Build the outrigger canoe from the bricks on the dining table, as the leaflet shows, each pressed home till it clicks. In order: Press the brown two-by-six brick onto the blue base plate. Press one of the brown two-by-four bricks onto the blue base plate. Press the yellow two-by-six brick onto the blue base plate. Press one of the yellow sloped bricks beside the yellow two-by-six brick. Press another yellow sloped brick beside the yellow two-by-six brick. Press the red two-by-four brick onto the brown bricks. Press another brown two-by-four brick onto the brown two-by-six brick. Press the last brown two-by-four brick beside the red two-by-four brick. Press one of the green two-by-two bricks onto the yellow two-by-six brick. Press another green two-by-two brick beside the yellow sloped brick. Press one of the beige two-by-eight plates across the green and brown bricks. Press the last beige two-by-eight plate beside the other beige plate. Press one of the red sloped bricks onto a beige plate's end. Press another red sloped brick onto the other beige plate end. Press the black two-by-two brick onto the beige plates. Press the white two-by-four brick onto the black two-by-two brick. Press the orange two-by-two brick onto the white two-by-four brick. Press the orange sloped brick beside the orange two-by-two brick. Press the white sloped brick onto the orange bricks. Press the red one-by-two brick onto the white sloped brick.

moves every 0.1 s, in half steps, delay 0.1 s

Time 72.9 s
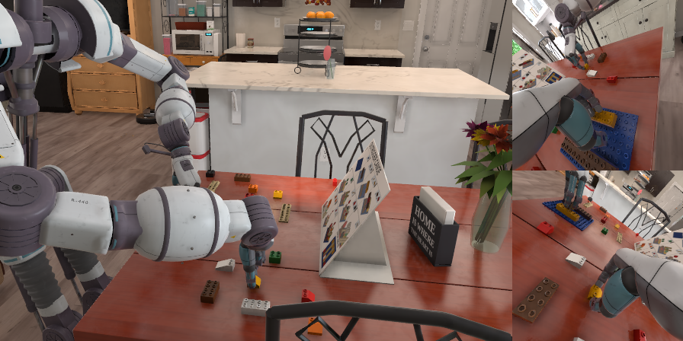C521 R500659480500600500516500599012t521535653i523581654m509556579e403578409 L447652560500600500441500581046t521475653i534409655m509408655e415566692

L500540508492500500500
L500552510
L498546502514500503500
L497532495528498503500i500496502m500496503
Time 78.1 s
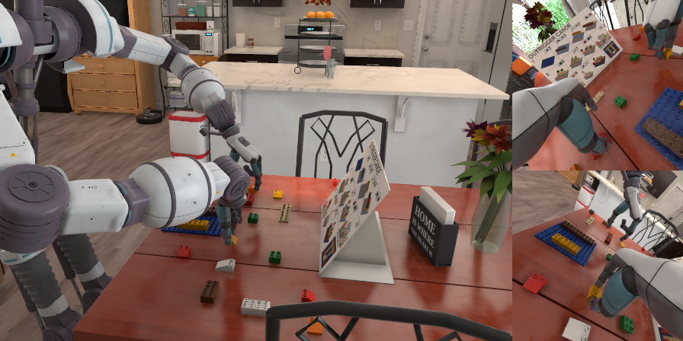C521 R482650520500600499516501599012t523535653i523581654m509555579e407578412 L496642595500600500411500546043t521485653i521399655m509446593e415547699

R440504627 L613526594500460498500t500501500i500502500m499500500
R445512618502500500500 L604534587502464498500t500498500i500502500m500500501
R457524590 L577544565502474498500
R473526558 L550544540500482498500
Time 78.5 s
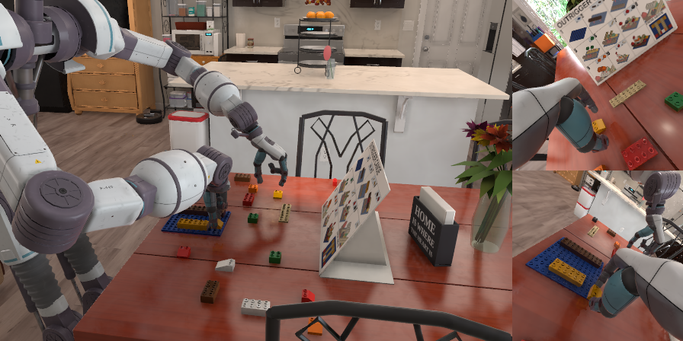C521 R471652545499600500516500599012t523535653i523581654m509555579e412585422 L518648613499600499402499521037t521482653i522403655m509446593e417550697

R487522524 L523532519
R494514509 L507516503
Rt502522494
L496502497502500498500
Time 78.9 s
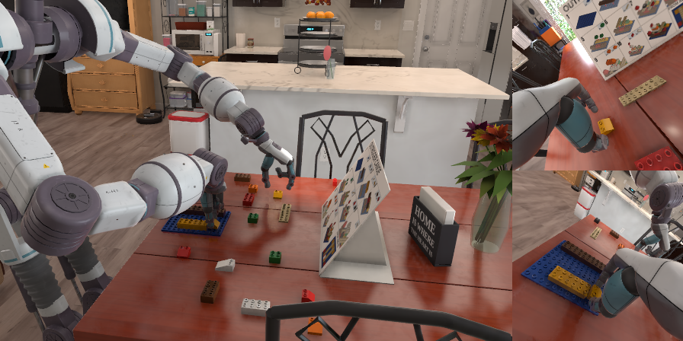C521 R469656550499600500517500599012t523535653i523581654m509555579e413589427 L523653617499600499401500516037t521482653i522403655m509446593e419555695

hold
hold
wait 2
L500500500
hold
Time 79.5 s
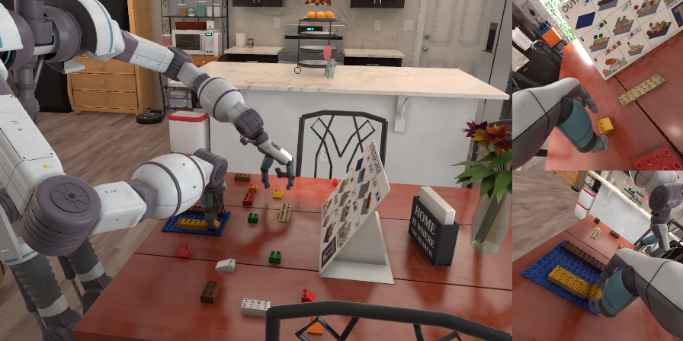C521 R469656550499600500516500599012t522535653i523581654m509555579e412589427 L523653617500600500401500516037t521482653i522403655m509446593e419555695

hold
R494504499498500498500 L500514498t500497500i500504500
R490508498 L500526498500498500500t500494500i500507500
R492510500 L500532498t500491500i501510500
R500508502 L502524500t500489500i501511500
R501508504 L500514500t500490500i501511500
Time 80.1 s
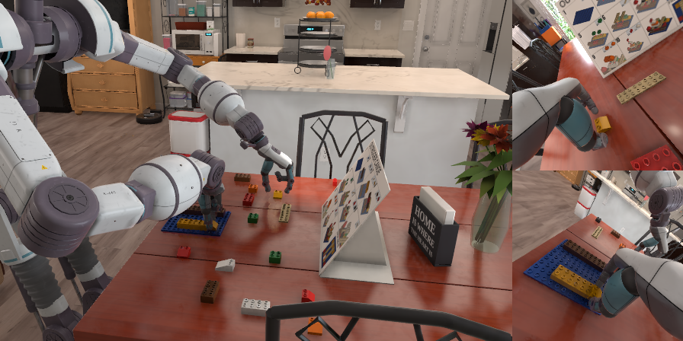C521 R467657550500600500517500599012t522535653i523581654m509555579e412590427 L523657616500600500401500515031t521478653i522408655m509446593e419558693

R501508504 L500506500t500490500i501505500
R500512502 L500502500t500497500i501505500
R502516500497500504500 Lt500498499i500505499m500500499
R504520501493500507500 Lt501490497i502515496m500500497
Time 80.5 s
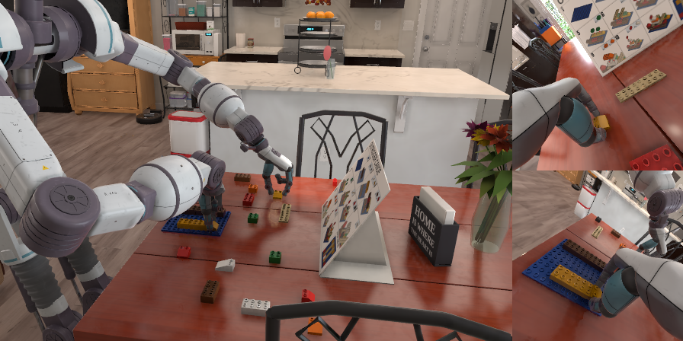C521 R468658550501600500517500599013t522535653i523580654m509555579e412590428 L523659616500600500401500515015t521467654i523418655m509446593e419559693

R504518501492500509500e519492516 Lt502480494i503522493m500501496
R503518496505500505500 Lt503476493i504523492m500501496
R500516492518500499500 Lt502476493i504523492m500500496
R497512493511500496500 Lm500500496
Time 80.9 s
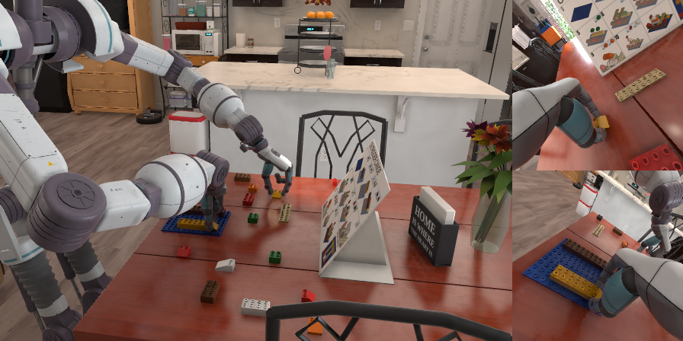C521 R468659551496600498516502599013t523534653i523579654m509555579e414589429 L523659617500600500401500515013t521467653i523421654m509446589e419559693

R498508498495500493500 Lm500500496
R500508502 Lm500500496
hold
Lt503476493m500500496
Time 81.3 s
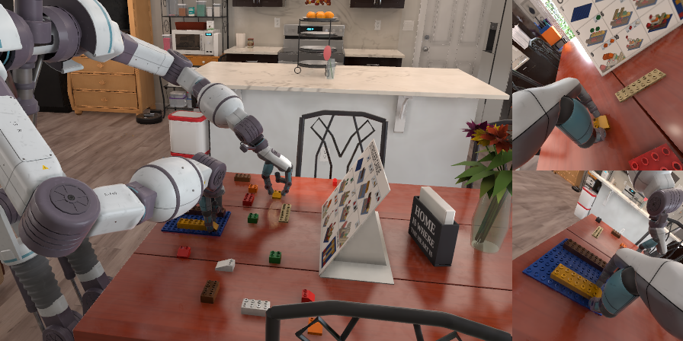C521 R468659550500600500516500599013t522535653i523580654m509555579e412590428 L523659616500600500401500515013t521467653i524421654m509446584e419559693

hold
hold
R500506500t501512497i502489497 L488476500500508500500m500499498
Rt499500500i500499500 L472454499500518500500
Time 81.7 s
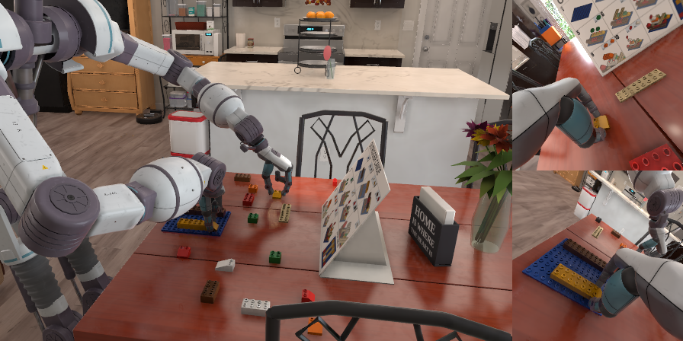C521 R468659550500600501516499599013t522535653i523580654m509555579e412590427 L523659616500600500401500515013t521466653i524421654m509446581e419559693

R500504500498500500500t500499500i500501500 L444444494500532500500
L417456485500546500500
Rt500499500i500501500 L399466475500556500500
R500502498i500501500 L392478466500558502500
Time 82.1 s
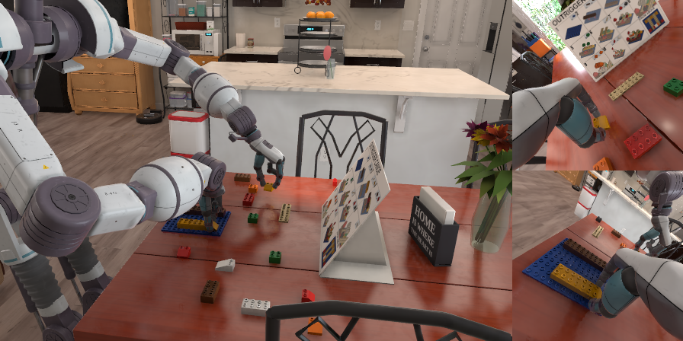C521 R468659550500600500516500599016t522532653i523582654m509555579e412590428 L512650615501600501406500535013t521466653i524421654m509445579e415547699

R500494498t500495500i499505500m500500501 L387490450500560502500
R501482496t500491500i499511500m500499506 L385498440500562502500
R499468486t499489500i498514500m500500507 L381500429500562502500
R496464467t500491500m500500507 L379500418499562504500
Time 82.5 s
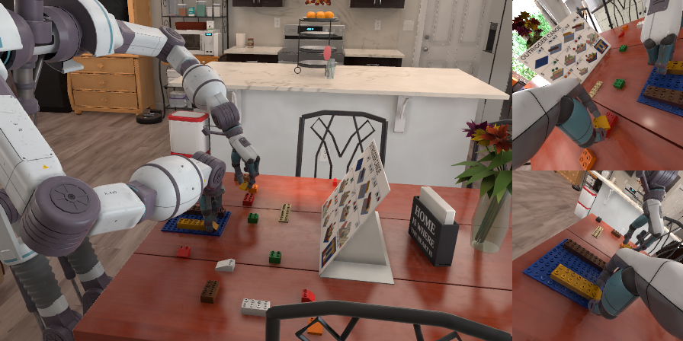C521 R468657550500600500516500599022t522528653i522587654m509555580e412589427 L490647606502600502428500570013t521466653i524421654m509445579e410537703

R492470425t500494500m500500507 L377502406499560504500
R490482399t500497500i500501500m500500506 L377500394500560502500
R496492432m500499505 L374502379500562502500t504476493m500499499e533554476
R505498493 L376500371500562502500e541574465
